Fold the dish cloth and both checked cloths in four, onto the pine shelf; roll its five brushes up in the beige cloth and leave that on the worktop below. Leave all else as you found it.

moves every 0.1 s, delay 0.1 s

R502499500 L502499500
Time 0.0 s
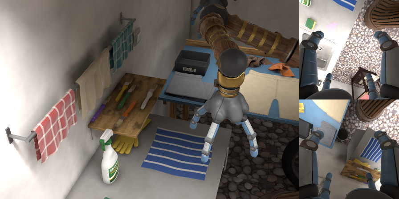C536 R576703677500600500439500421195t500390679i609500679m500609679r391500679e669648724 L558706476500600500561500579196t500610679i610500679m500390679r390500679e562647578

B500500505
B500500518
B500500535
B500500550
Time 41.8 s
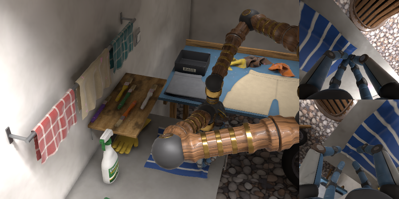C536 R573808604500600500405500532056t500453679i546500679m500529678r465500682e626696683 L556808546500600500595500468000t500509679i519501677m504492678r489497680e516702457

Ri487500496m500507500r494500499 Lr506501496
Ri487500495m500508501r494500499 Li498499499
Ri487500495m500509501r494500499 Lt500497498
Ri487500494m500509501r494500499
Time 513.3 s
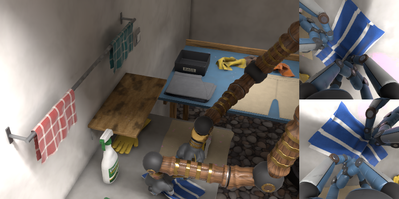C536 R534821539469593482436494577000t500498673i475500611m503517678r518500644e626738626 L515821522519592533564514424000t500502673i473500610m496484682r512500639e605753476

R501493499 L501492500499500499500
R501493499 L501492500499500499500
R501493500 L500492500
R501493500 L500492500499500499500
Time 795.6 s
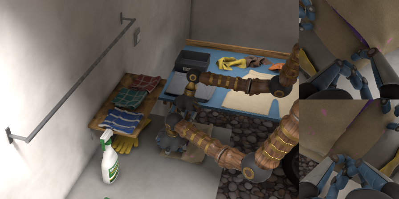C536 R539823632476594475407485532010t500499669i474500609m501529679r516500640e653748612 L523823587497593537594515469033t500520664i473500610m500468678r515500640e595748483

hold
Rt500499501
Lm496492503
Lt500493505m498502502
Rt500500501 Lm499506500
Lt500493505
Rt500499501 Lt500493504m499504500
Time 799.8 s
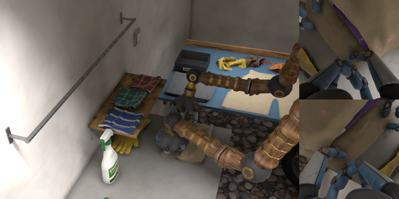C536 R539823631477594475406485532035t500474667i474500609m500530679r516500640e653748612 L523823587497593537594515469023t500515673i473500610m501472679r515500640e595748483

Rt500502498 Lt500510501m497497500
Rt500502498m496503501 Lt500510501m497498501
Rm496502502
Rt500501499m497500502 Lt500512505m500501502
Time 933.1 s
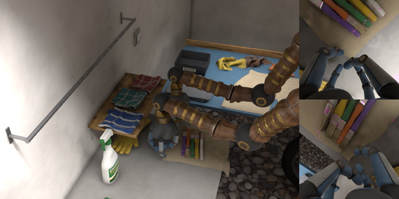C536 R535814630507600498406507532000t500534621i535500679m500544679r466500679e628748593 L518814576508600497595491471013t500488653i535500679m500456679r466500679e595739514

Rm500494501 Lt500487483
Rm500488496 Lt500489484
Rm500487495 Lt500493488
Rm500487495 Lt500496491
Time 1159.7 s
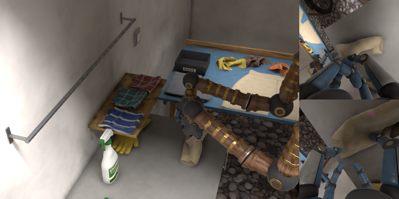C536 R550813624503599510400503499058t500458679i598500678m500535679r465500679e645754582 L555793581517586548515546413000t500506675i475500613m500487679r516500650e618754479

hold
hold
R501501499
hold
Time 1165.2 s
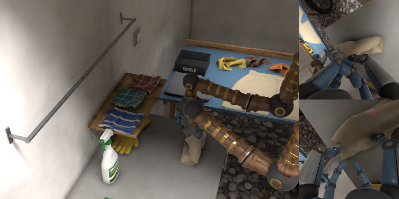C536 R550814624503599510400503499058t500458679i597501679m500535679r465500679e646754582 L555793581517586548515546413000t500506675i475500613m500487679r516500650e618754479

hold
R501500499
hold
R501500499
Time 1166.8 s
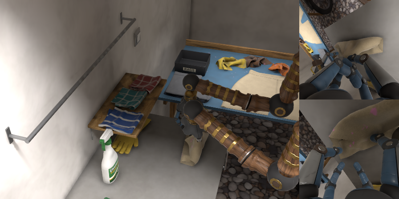C536 R550815624503599510400503499058t500458679i597500679m500535679r465500679e646754582 L555793581517586548515546412000t500506675i475500613m500487679r516500650e618754479

R501500501
R500500502
R500499502
R500499502500500500500
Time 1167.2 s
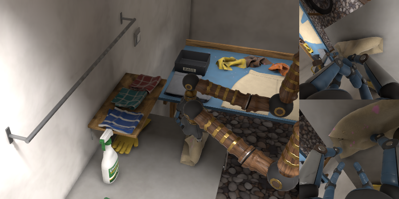C536 R550815624503599510400503499058t500458679i597500679m500535679r465500679e645754582 L555793581517586548515546413000t500506675i475500613m500487679r516500650e618754479

R500500503
R500500503
R500500504
R499500504
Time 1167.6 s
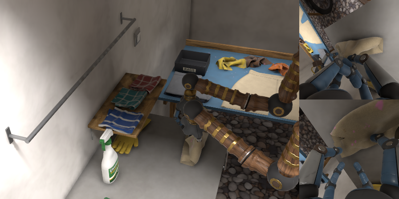C536 R549815626503599510400503499058t500458679i597500679m500535679r465500679e644754582 L555793581517586548515546413000t500506675i475500613m500487679r516500650e618754479

R499499504
R500499504
R500500504500500500500
R499501504
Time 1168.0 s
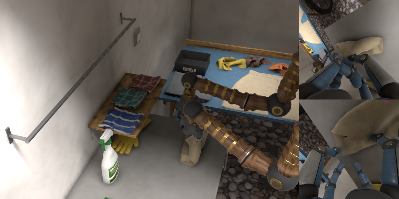C536 R549815628503599510400503499058t500458679i597500679m500535679r465500679e643754582 L555793581517586548515546413000t500506675i475500613m500487679r516500650e618754479

R499501504
R499501503
R500501503
R500501503
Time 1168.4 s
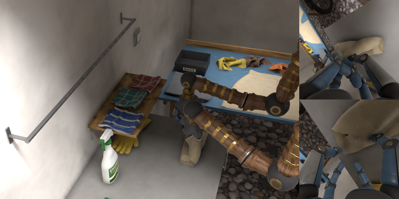C536 R548816630503599510400504499058t500458679i597500679m500535679r465500679e642753583 L555793581517586548515546413000t500506675i475500613m500487679r516500650e618754479

R500501502
R500501501
R501501501
hold
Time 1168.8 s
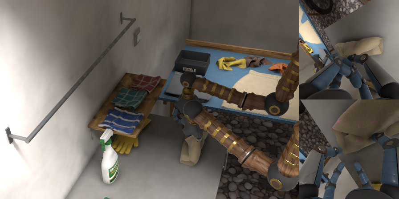C536 R547817631503600509400503498058t500458679i599499678m500535679r465500679e641753583 L555793581517586548515546413000t500506675i475500613m500487679r516500650e618754479

R501500500501500500500
R501500499
hold
hold
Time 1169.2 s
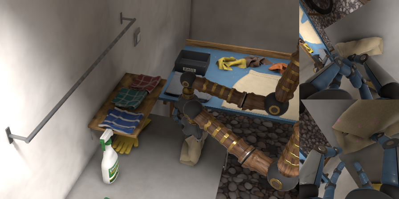C536 R547817632503600509400503498058t500458679i599500678m500535679r465500679e641753583 L555793581517586548515546413000t500506675i475500613m500487679r516500650e618754479

hold
R501495500
R502490501
R502486500
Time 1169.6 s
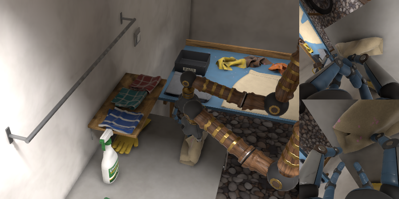C536 R548815632503600509400503498058t500458679i598500679m500535679r465500679e641753583 L555793581517586548515546413000t500506675i475500613m500487679r516500650e618754479

R502484500
R502483500499501500500
R503483499498502500500
R508484497496503501500
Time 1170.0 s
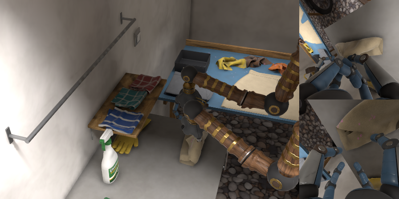C536 R548809632503600509400503499058t500458679i597500679m500535679r465500679e641753583 L555793581517586548515546413000t500506675i475500613m500487679r516500650e618754479

R512485495494503501500
R515488494494503501500
R516490494495503500500
R515492494496503500500
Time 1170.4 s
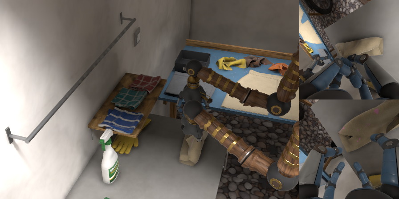C536 R553803630501600502400501503058t500458679i597500679m500535679r465500679e643754583 L555793581517586548515546413000t500506675i475500613m500487679r516500650e618754479

R512494494497502500500
R507497496498501500500
hold
hold
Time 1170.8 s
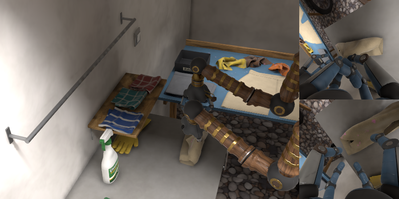C536 R557801628501600497400501506058t500458679i597500679m500535679r465500679e647754583 L555793581517586548515546412000t500506675i475500613m500487679r516500650e618754479

hold
R501499499
Ri493500500
Ri485500502
Ri485500502
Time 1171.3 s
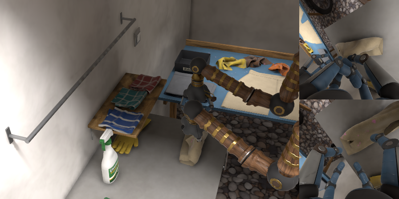C536 R557801628501600497400501506058t500458679i596500679m500535679r465500679e647754584 L555793581517586548515546412000t500506675i475500613m500487679r516500650e618754479

Ri494500503
Ri485500501
Ri485500500
Ri485500500
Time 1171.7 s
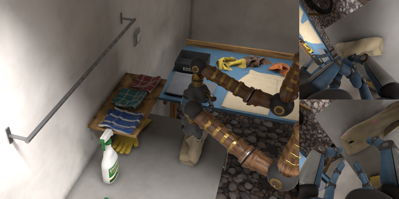C536 R557801628501600497400501506058t500458679i583500682m500535679r465500679e647754584 L555793581517586548515546412000t500506675i475500613m500487679r516500650e618754479

Ri486500499
Ri486500499
Ri486500498
Ri486500498
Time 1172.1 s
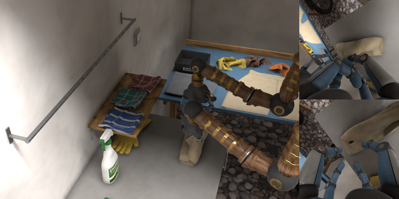C536 R557801628501600497400501506058t500458679i563500681m500535679r465500679e647754584 L555793581517586548515546413000t500506675i475500613m500487679r516500650e618754479

Ri486500497
Ri486500497
Ri487500496
Ri487500496
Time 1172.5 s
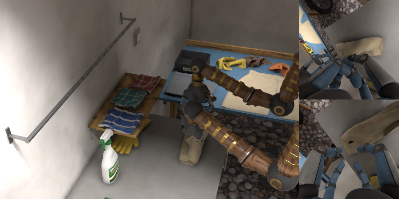C536 R557801628501600497400501506058t500458679i549500678m500535679r465500679e647754584 L555793581517586548515546412000t500506675i475500613m500487679r516500650e618754479

Ri487500495
Ri487500495
Ri488500494
Ri488500494
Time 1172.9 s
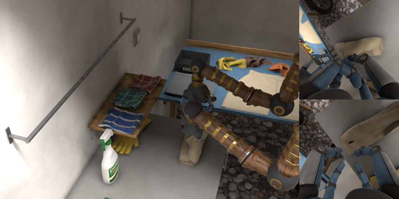C536 R557801628501600497400501506058t500458679i533500673m500535679r465500679e647754584 L555793581517586548515546412000t500506675i475500613m500487679r516500650e618754479

Ri488500493
Ri489500493
Ri489500493
Ri489500492
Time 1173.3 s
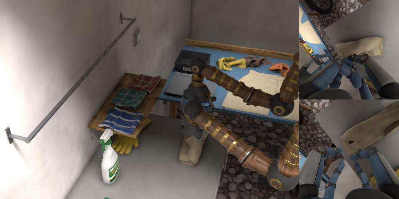C536 R557801628501600497400501506058t500458679i517500665m500535679r465500679e647754584 L555793581517586548515546412000t500506675i475500613m500487679r516500650e618754479

Ri490500492
Ri490500491
Ri491500491
Ri491500491
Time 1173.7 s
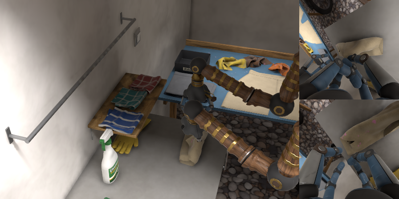C536 R557801628501600497400501506057t500458679i505500655m500535679r465500679e647754584 L555793581517586548515546412000t500506675i475500613m500487679r516500650e618754479

Ri492500491
Ri492500490
Ri492500490
Ri493500490
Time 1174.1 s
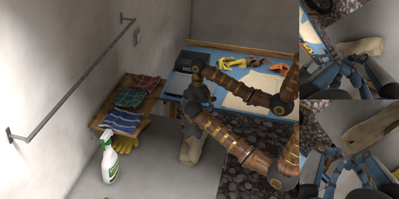C536 R557801628501600497400501506057t500458679i495500645m500535679r465500679e647754584 L555793581517586548515546412000t500506675i475500613m500487679r516500650e618754479

Ri493500490
Ri494500490
Ri494500490
Ri495500491r506500501
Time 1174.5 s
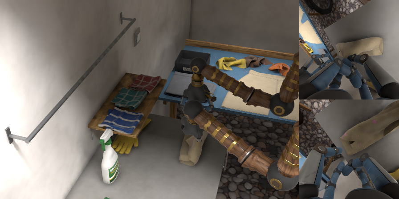C536 R557801628501600497400501506057t500458679i488500634m500535679r465500679e647754584 L555793581517586548515546412000t500506675i475500613m500487679r516500650e618754479

Ri495500492
Ri495500493r513500494
Ri495500493r513500494
Ri495500493r513500494
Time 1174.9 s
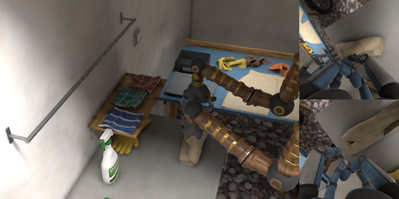C536 R557801628501600497400501506057t500458679i481500624m500535679r470500680e647754584 L555793581517586548515546412000t500506675i475500613m500487679r516500650e618754479

Ri495500493r512500493
Rr512500493
Rr512500492
Rr510500494
